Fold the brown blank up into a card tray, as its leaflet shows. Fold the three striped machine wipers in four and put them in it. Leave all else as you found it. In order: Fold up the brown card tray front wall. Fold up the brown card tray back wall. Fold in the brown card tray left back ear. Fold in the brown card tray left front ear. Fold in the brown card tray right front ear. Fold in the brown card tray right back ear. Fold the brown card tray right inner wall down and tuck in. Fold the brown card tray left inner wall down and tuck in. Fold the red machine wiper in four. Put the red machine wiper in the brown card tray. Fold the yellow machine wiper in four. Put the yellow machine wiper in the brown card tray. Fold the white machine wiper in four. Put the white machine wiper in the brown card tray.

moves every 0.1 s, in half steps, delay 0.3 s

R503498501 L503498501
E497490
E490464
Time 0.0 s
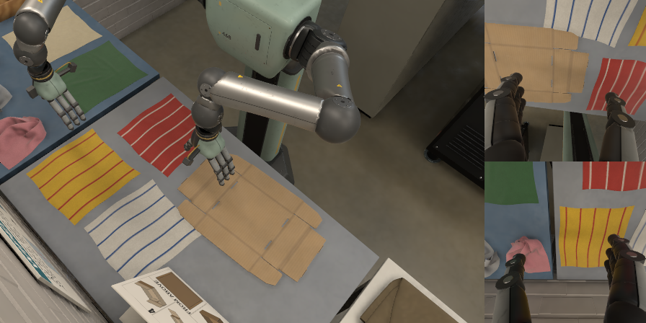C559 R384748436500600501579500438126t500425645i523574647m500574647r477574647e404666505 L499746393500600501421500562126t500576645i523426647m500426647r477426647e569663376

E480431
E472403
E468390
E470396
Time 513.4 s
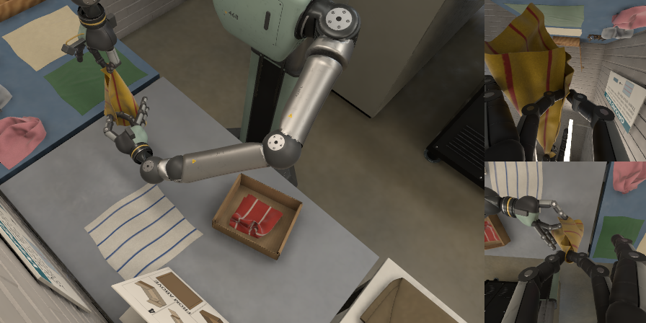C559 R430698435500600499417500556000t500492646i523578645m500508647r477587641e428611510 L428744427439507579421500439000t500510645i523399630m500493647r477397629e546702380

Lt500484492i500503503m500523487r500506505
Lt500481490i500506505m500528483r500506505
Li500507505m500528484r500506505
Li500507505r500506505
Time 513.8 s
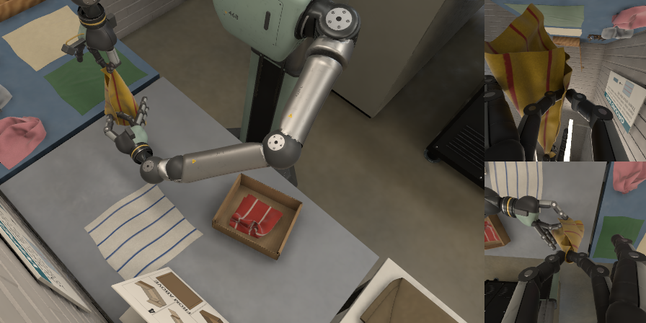C559 R430698435500600499417500556000t500492646i523578645m500508647r477587641e428611510 L428744427439507579421500439000t500509646i523400632m500494648r477398630e546702380

Li500507505r500506505
Li500507504r500507505
Li500506504
Li500505503
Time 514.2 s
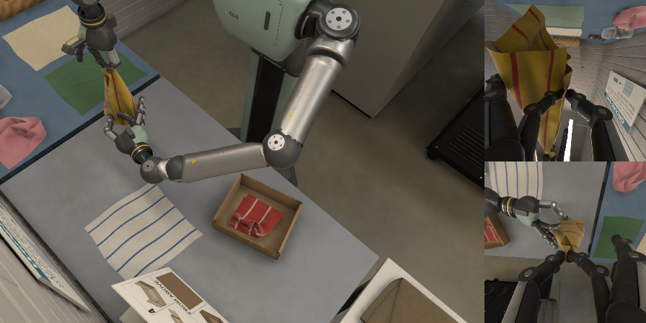C559 R430698435500600499417500556000t500492646i523578645m500508647r477587641e428611510 L428744427439507579421500439000t500509646i523408638m500494648r477405636e546702380

Li500505503r500503502
Li500503501r500503502
Li500502501
Li500502501r500501500
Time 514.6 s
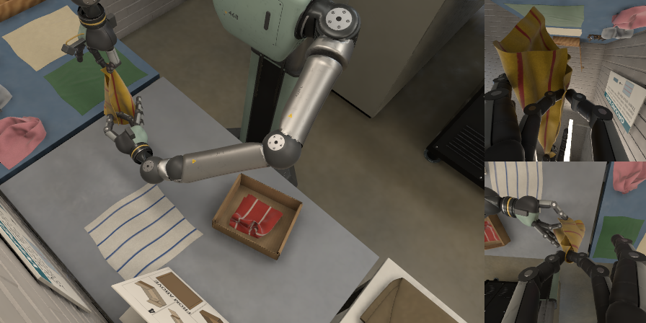C559 R430698435500600499417500556000t500492646i523578645m500508647r477587641e428611510 L428744427439507579421500439000t500509646i523415642m500494648r477411640e546702380

Li500503501
Li500502501
Li500502501r500503502
Li500502501r500505503
hold
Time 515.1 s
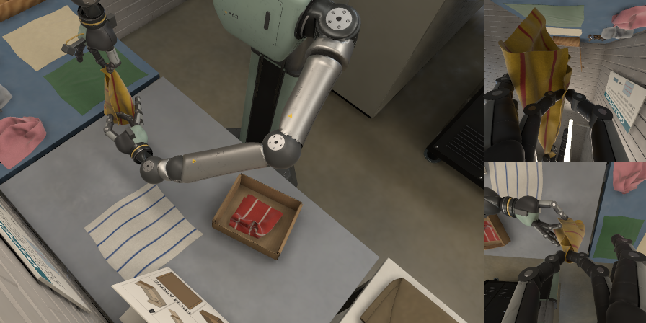C559 R430698435500600499417500556000t500492646i523578645m500508647r477587641e428611510 L428744427439507579421500439000t500509646i523419644m500494648r477414642e546702380

Li500501500r500502501
Li500501500
hold
Lt500484492i500499499m500525486r500499499
Lt500495496i500489495m500510493r500491495
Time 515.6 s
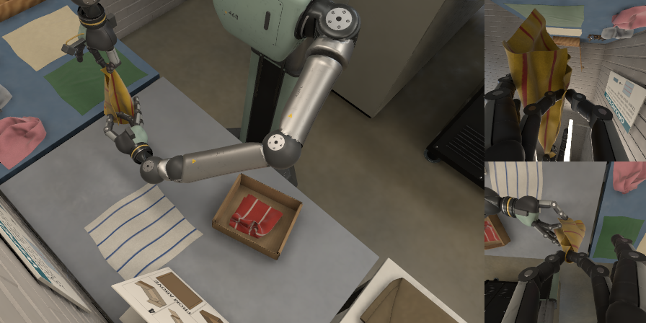C559 R430698435500600499417500556000t500492646i523578645m500508647r477587641e428611510 L428744427439507579421500439000t500509646i523422645m500494648r477418644e546702380

Lt500510499i500483490m500491498r500484489
Lt500516499i500480487m500483499r500484489
Lt500518500i500485489m500482500r500490492
Lt500512500i500490492m500487501r500493494
Lt500505500m500495500
Lt500501500r500496496
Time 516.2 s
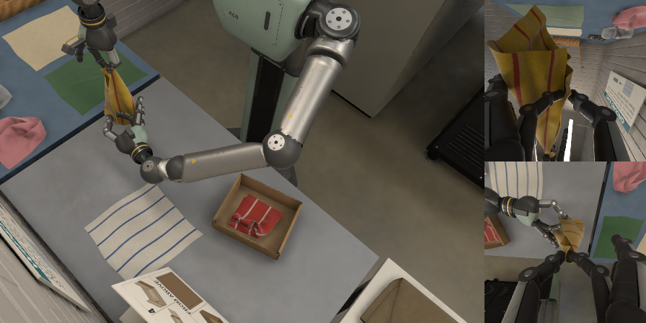C559 R430698435500600499417500556000t500492646i523578645m500508647r477587641e428611510 L428744427439507579421500439008t500514645i523407637m500488646r477406636e546702380

Li500498498m500501500
Lr500497498
hold
Lr500496496
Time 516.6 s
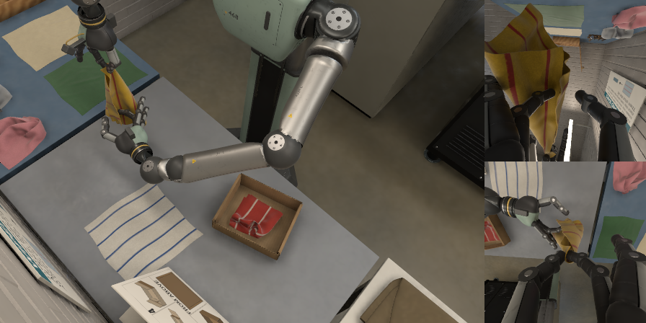C559 R430698435500600499417500556000t500492646i523578645m500508647r477587641e428611510 L428744427439507579421500439031t500525645i523399631m500476646r477402633e546702380

L509498493r500497497
L520498474
L531498458
L536498452
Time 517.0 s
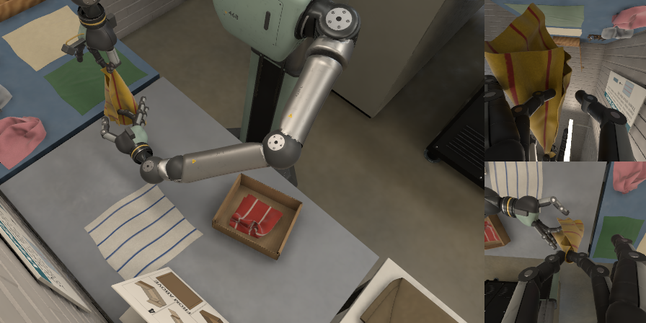C559 R430698435500600499417500556000t500492646i523578645m500508647r477587641e428611510 L428744427439507579421500439031t500525645i523399631m500477647r477400631e546702380

L537498453
L535498457
L533498464
L530498471
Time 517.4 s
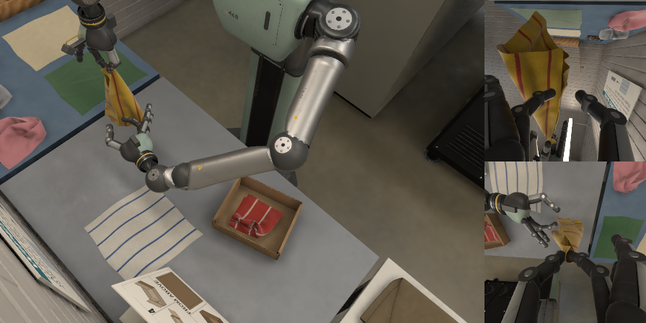C559 R430698435500600499417500556000t500492646i523578645m500508647r477587641e428611510 L433744419439507579421500439031t500525645i523399631m500477647r477398629e551701378

R501498502501508502500 L527496479500498500500e518488491
R501498502501528502500 L523498487500490500500
R504498502500548500500 L522498495500482500500
R502498503498558501500 L525500503500478500500
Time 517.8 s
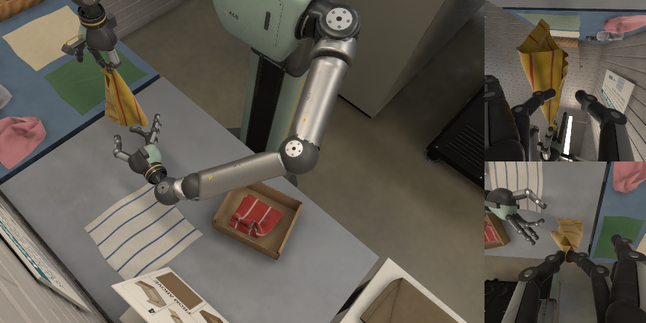C559 R430698435500600500417500556000t500492646i523578645m500508647r477587641e428611510 L440744411439507579421500439031t500525645i523399631m500477647r477398629e556700376

R502498503498560501500 L529498510500478500500
R501498502500564500500 L531500516500476500500
R501500502500570500500 L530500519498476501500
R501500502500574500500e495506494 L532498521498476501500
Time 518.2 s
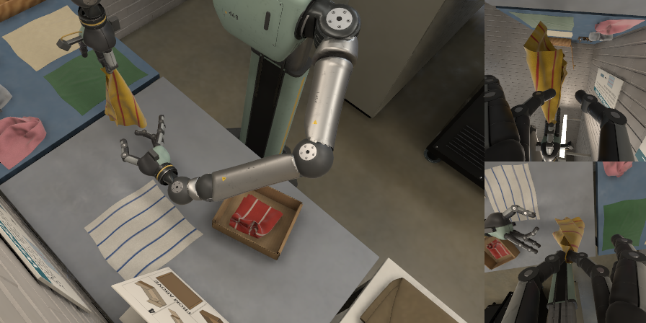C559 R430698435499600500438500579000t500492646i523578645m500508647r477587641e427612510 L444744409430507571428500430031t500525645i523399631m500477647r477398629e566698373

R501498502500576500500e508492497 L531498524500474500500
R502498503500580500500 L531500526500474500500
R504498502498582501500e498504494 L528500526500476500500
R501498502498584501500e505496496 L523500525500474500500
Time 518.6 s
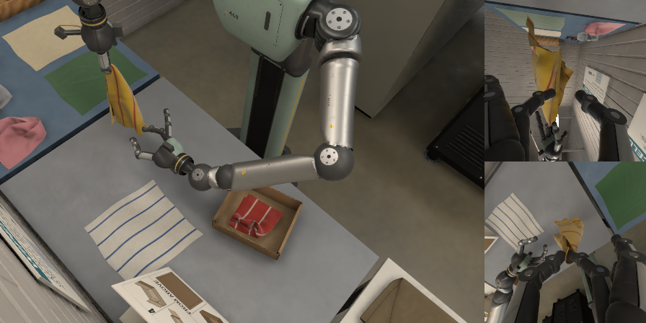C559 R430698435499600500485500599000t500492646i523578645m500509647r477587641e425614509 L450744412419507558442500418031t500525645i523399631m500477647r477398629e578699372

R500498503500586500500e509494495 L518498526500474500500
R501498502500588500500 L517498525498476501500
R501498502500590500500e501502494 L514498524500476503500
R501500502499592498500e503496498 L510500525501474502500
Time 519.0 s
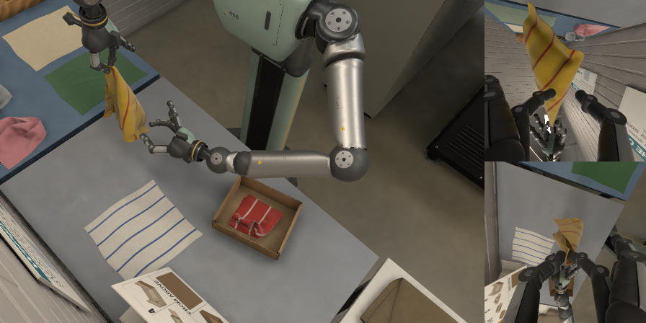C559 R430698435499600500545501589000t500493645i523578645m500508647r477587641e426613509 L456744417409508540459500409031t500525645i523399631m500477647r477398629e588702373

R501498502498592501500 L509500528500474500500
R500498503498592501500e498504494 L509498528498474501500
R500500503500592500500e505498496 L508498527498476501500
R502498503500592500500 L505498526500476500500
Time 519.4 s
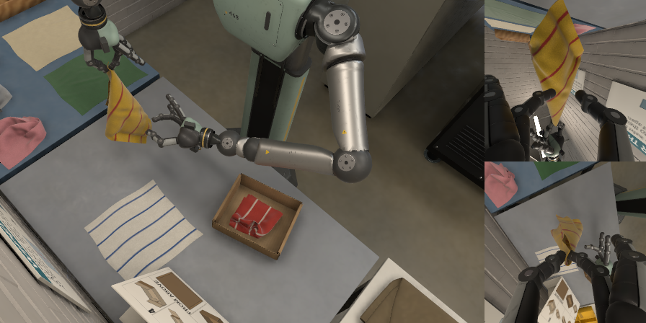C559 R430698435499600500591500542000t500493645i523578645m500508647r477587641e426613509 L458744422403507523477500403031t500525645i523399631m500477647r477398629e591708375

R501498502500592500500e495506494 L504498528501476502500
R501500502499590498500e503496498 L502498529501476502500
R501500502500588500500 L499498528498476501500
R502498503498588501500e495506497 L499498528498476501500
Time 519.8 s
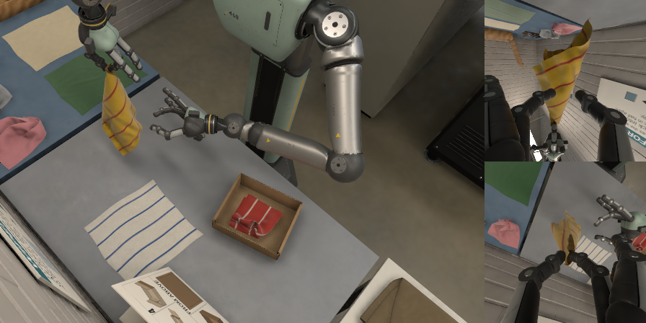C559 R430698435499600501597501474000t500493645i523578645m500508647r477587641e426614509 L460744427400508504496500400031t500525645i523399631m500477647r477398629e590717380

R502498503498588501500e502498499 L498498527500478500500
R501498502500584500500e504496499 L497498528500480500500
R501498502500582500500 L497498528501480502500
R501498502500580500500e496506498 L495498527501478502500
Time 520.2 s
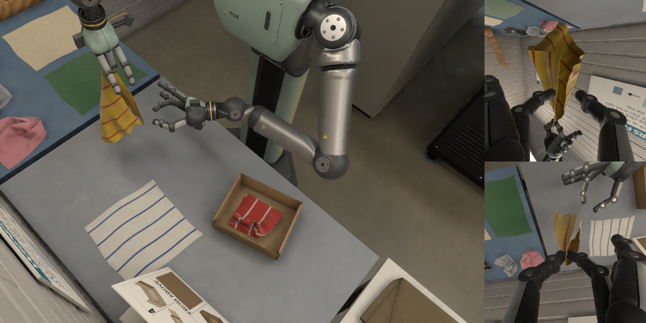C559 R430698435499600501560501420000t500493645i523578645m500508647r477587641e426614508 L460744432401507487513500401031t500525645i523399631m500477647r477398629e584730389

R504498502498574501500e506494501 L494498525498480501500
R504498502498570501500 L495498527498482501500
R504498502498570501500e495506497 L498498520500486500500e481534560
R503498500500566500500 L499500508500492500500
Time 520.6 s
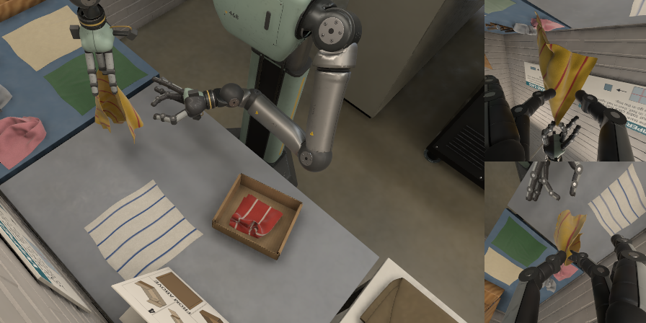C559 R430698435500600501509501400000t500494645i523578645m500509648r477587641e426614509 L459744436404507474526500403031t500525645i523399631m500477647r477398629e577742403

R503498500500560500500
R503500500500554500500
R504500499500542500500e498504497
R503498500498522501500
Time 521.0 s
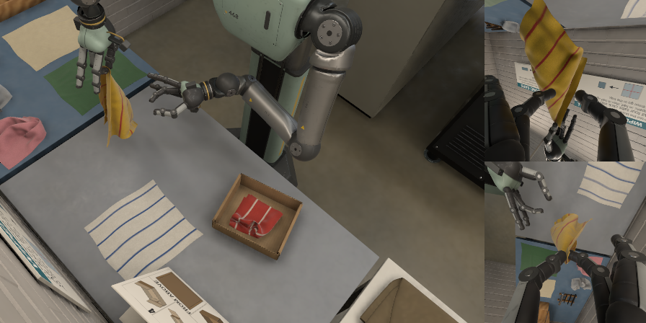C559 R430698435500600500452500412000t500493645i523578645m500510648r477587641e425614509 L458744441407507463537500407031t500525645i523399631m500477647r477398629e573749414

hold
hold
hold
hold
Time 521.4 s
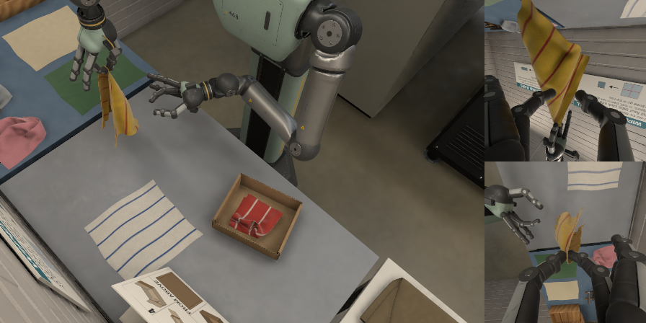C559 R430698435500600500428500431000t500494645i523578645m500510648r477587641e424616509 L458744440407507463537500407031t500525645i523399631m500477647r477398629e573749414

hold
hold
hold
hold
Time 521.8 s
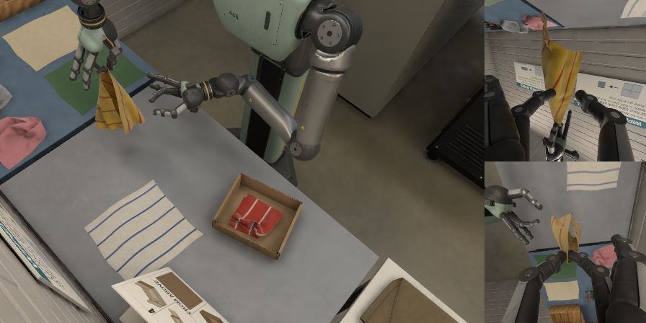C559 R430698435500600500428500431000t500494645i523578645m500510648r477587641e424616509 L458744440407507463537500407031t500525645i523399631m500477647r477398629e573749414

hold
hold
R503498500
hold
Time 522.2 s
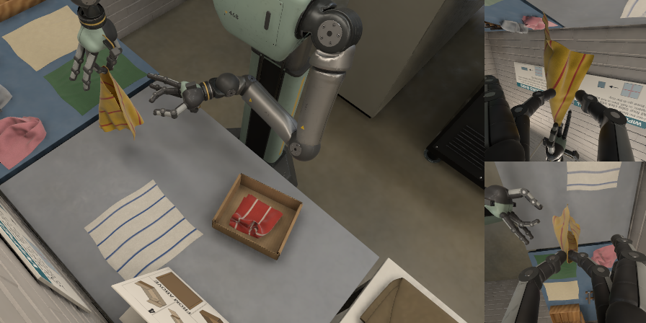C559 R430698435500600500428500431000t500494645i523578645m500510648r477587641e424616509 L458744440407507463537500407031t500525645i523399631m500477647r477398629e573749414

hold
hold
hold
hold
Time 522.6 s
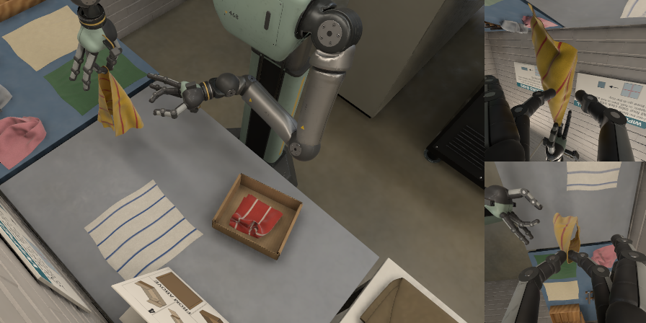C559 R430698435500600500428500431000t500494645i523578645m500510648r477587641e424616509 L458744440407507463537500407031t500525645i523399631m500477647r477398629e573749414

hold
hold
hold
hold
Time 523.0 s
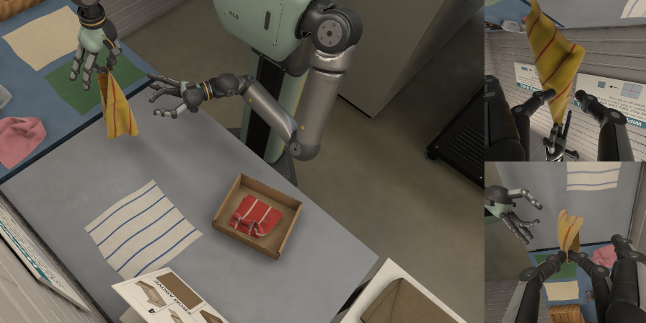C559 R430698435500600500428500431000t500494645i523578645m500510648r477587641e424616509 L458744440407507463537500407031t500525645i523399631m500477647r477398629e573749414

hold
hold
hold
hold
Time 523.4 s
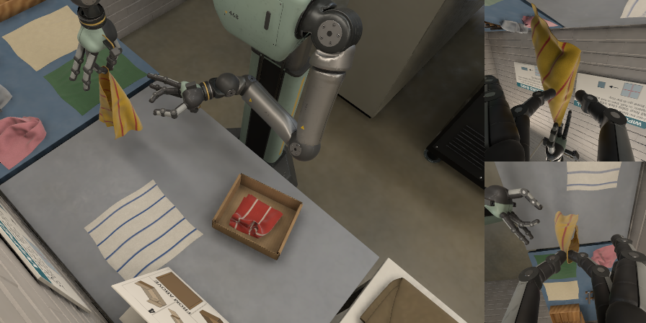C559 R430698435500600500428500431000t500494645i523578645m500510648r477587641e424616509 L458744440407507463537500407031t500525645i523399631m500477647r477398629e573749414

hold
hold
hold
hold
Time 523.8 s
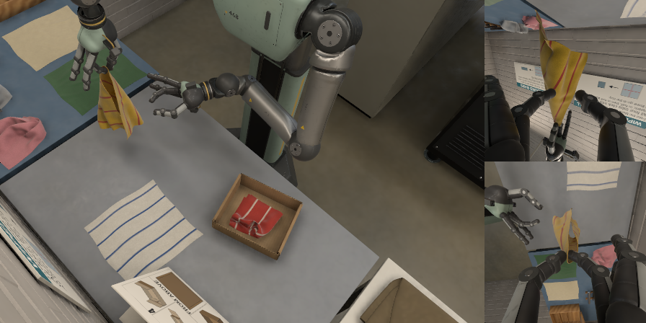C559 R430698435500600500428500431000t500494645i523578645m500510648r477587641e424616509 L458744440407507463537500407031t500525645i523399631m500477647r477398629e573749414

hold
hold
hold
hold
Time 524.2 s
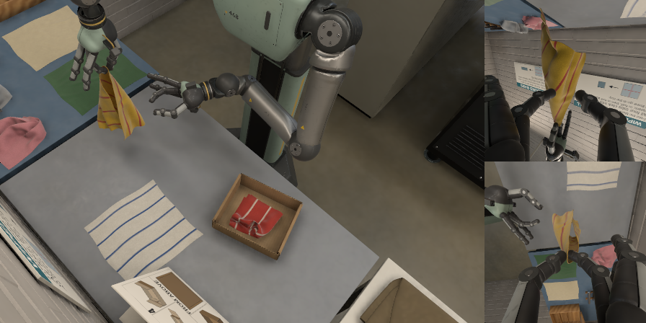C559 R430698435500600500428500431000t500494645i523578645m500510648r477587641e424616509 L458744440407507463537500407031t500525645i523399631m500477647r477398629e573749414

hold
hold
hold
hold
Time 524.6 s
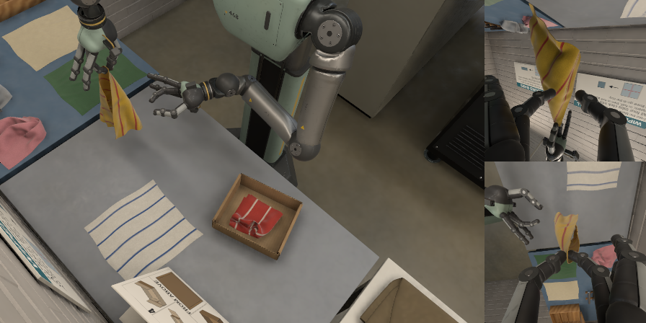C559 R430698435500600500428500431000t500494645i523578645m500510648r477587641e424616509 L458744440407507463537500407031t500525645i523399631m500477647r477398629e573749414

hold
hold
hold
hold
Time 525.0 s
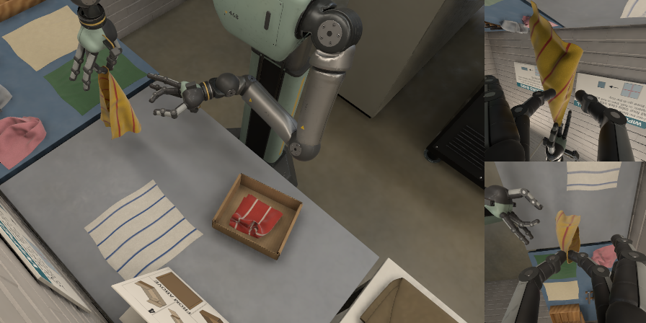C559 R430698435500600500428500431000t500494645i523578645m500510648r477587641e424616509 L458744440407507463537500407031t500525645i523399631m500477647r477398629e573749414

hold
hold
hold
hold
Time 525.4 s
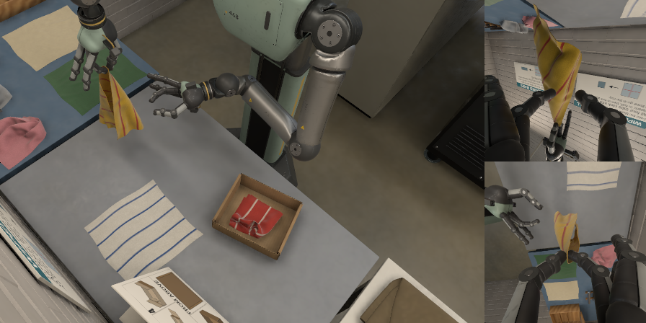C559 R430698435500600500428500431000t500494645i523578645m500510648r477587641e424616509 L458744440407507463537500407031t500525645i523399631m500477647r477398629e573749414

hold
hold
hold
hold
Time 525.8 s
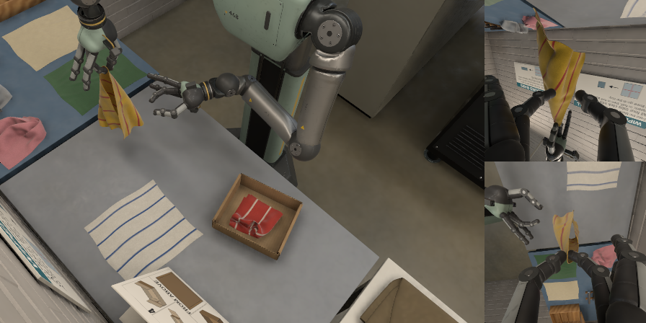C559 R430698435500600500428500431000t500494645i523578645m500510648r477587641e424616509 L458744440407507463537500407031t500525645i523399631m500477647r477398629e573749414

hold
hold
hold
hold
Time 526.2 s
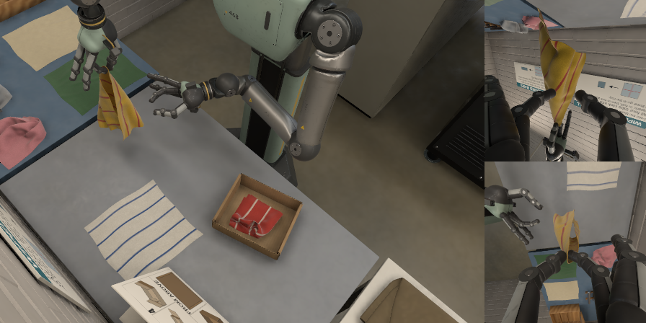C559 R430698435500600500428500431000t500494645i523578645m500510648r477587641e424616509 L458744440407507463537500407031t500525645i523399631m500477647r477398629e573749414

hold
hold
hold
hold
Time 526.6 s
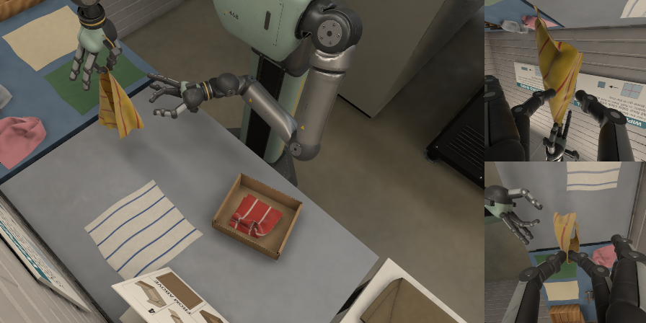C559 R430698435500600500428500431000t500494645i523578645m500510648r477587641e424616509 L458744440407507463537500407031t500525645i523399631m500477647r477398629e573749414

hold
hold
hold
hold
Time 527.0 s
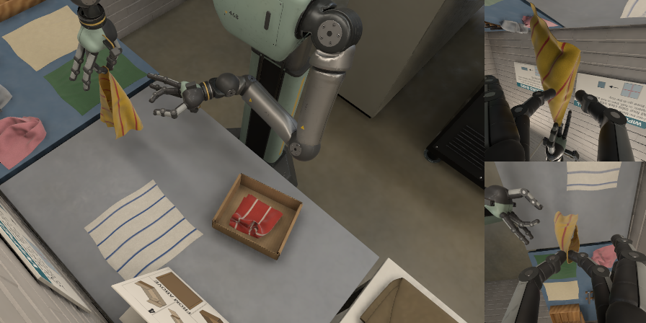C559 R430698435500600500428500431000t500494645i523578645m500510648r477587641e424616509 L458744440407507463537500407031t500525645i523399631m500477647r477398629e573749414

hold
hold
hold
hold
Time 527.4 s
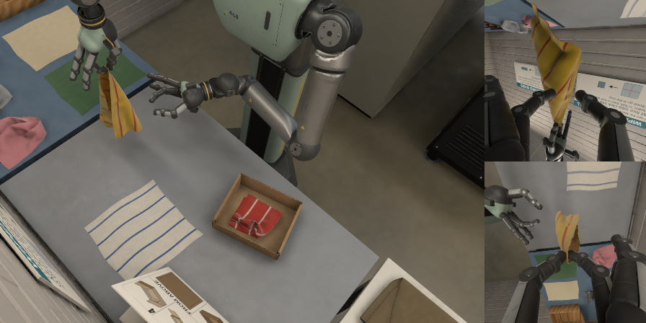C559 R430698435500600500428500431000t500494645i523578645m500510648r477587641e424616509 L458744440407507463537500407031t500525645i523399631m500477647r477398629e573749414

hold
hold
hold
hold
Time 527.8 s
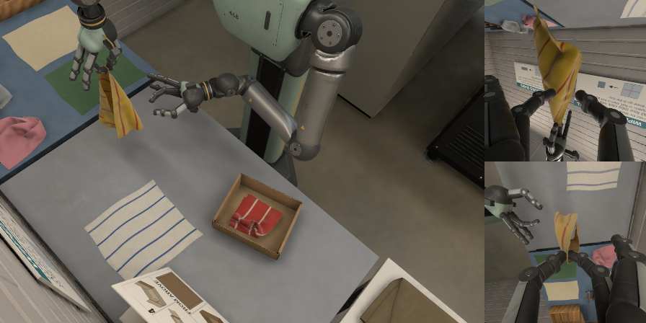C559 R430698435500600500428500431000t500494645i523578645m500510648r477587641e424616509 L458744440407507463537500407031t500525645i523399631m500477647r477398629e573749414

hold
hold
hold
hold
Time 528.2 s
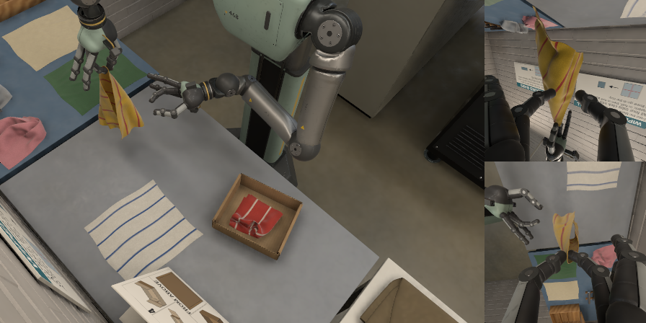C559 R430698435500600500428500431000t500494645i523578645m500510648r477587641e424616509 L458744440407507463537500407031t500525645i523399631m500477647r477398629e573749414

hold
hold
hold
hold
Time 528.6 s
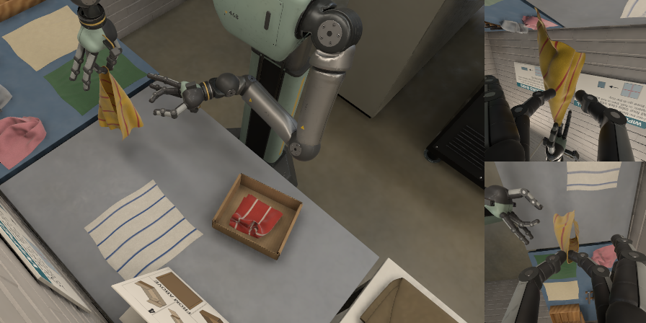C559 R430698435500600500428500431000t500494645i523578645m500510648r477587641e424616509 L458744440407507463537500407031t500525645i523399631m500477647r477398629e573749414

hold
hold
hold
hold
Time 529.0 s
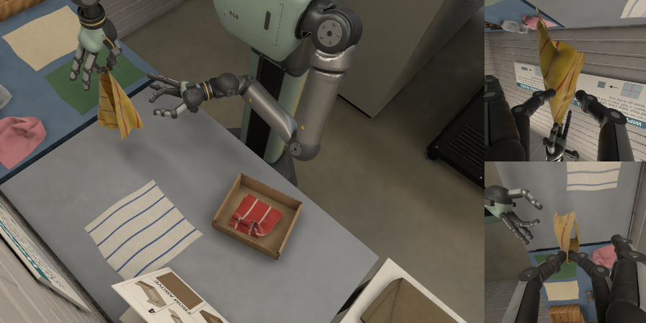C559 R430698435500600500428500431000t500494645i523578645m500510648r477587641e424616509 L458744440407507463537500407031t500525645i523399631m500477647r477398629e573749414

hold
hold
hold
hold
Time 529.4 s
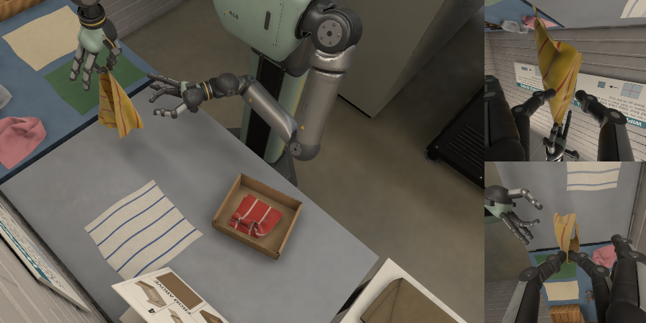C559 R430698435500600500428500431000t500494645i523578645m500510648r477587641e424616509 L458744440407507463537500407031t500525645i523399631m500477647r477398629e573749414

hold
hold
hold
hold
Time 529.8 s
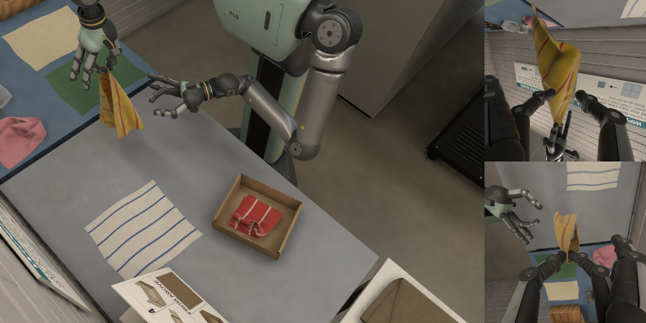C559 R430698435500600500428500431000t500494645i523578645m500510648r477587641e424616509 L458744440407507463537500407031t500525645i523399631m500477647r477398629e573749414

hold
hold
hold
hold
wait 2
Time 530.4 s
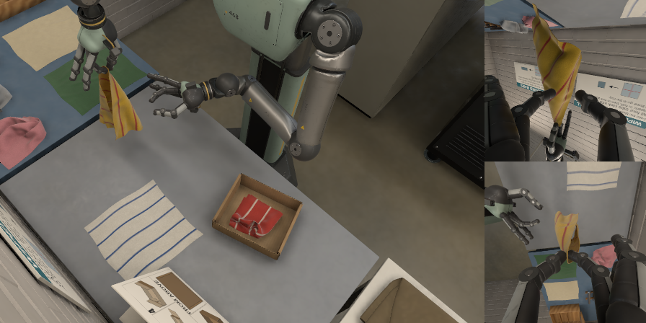C559 R430698435500600500428500431000t500494645i523578645m500510648r477587641e424616509 L458744440407507463537500407031t500525645i523399631m500477647r477398629e573749414

hold
hold
hold
hold
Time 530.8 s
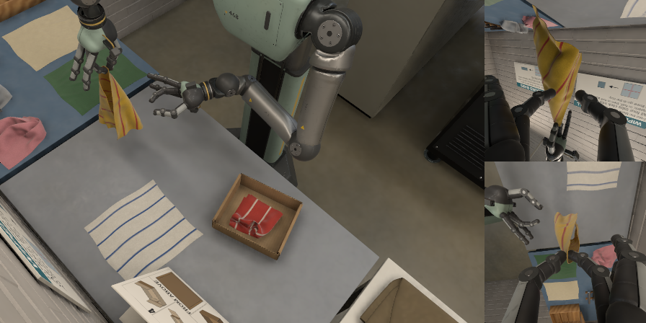C559 R430698435500600500428500431000t500494645i523578645m500510648r477587641e424616509 L458744440407507463537500407031t500525645i523399631m500477647r477398629e573749414

hold
hold
hold
hold
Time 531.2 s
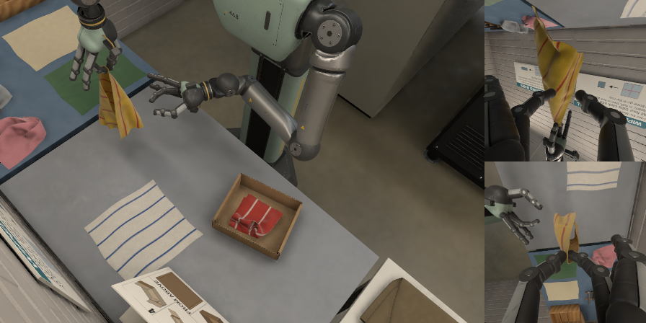C559 R430698435500600500428500431000t500494645i523578645m500510648r477587641e424616509 L458744440407507463537500407031t500525645i523399631m500477647r477398629e573749414

hold
hold
hold
hold
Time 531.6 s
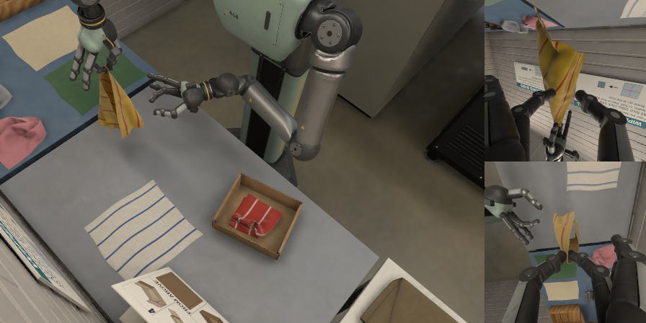C559 R430698435500600500428500431000t500494645i523578645m500510648r477587641e424616509 L458744440407507463537500407031t500525645i523399631m500477647r477398629e573749414

hold
hold
hold
hold
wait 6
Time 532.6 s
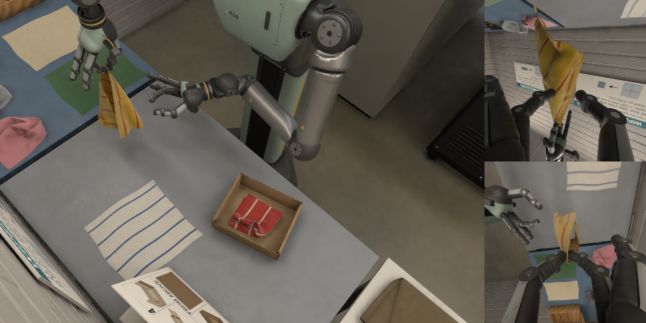C559 R430698435500600500428500431000t500494645i523578645m500510648r477587641e424616509 L458744440407507463537500407031t500525645i523399631m500477647r477398629e573749414

hold
hold
hold
hold
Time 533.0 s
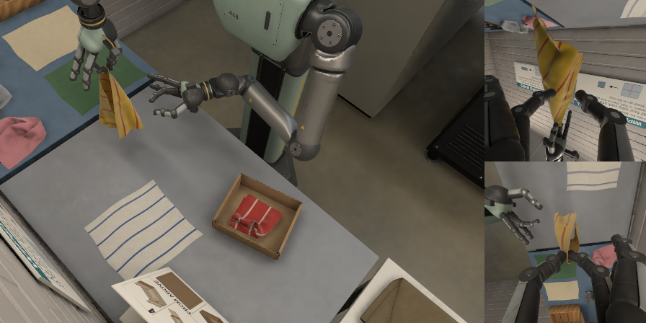C559 R430698435500600500428500431000t500494645i523578645m500510648r477587641e424616509 L458744440407507463537500407031t500525645i523399631m500477647r477398629e573749414

hold
hold
hold
hold
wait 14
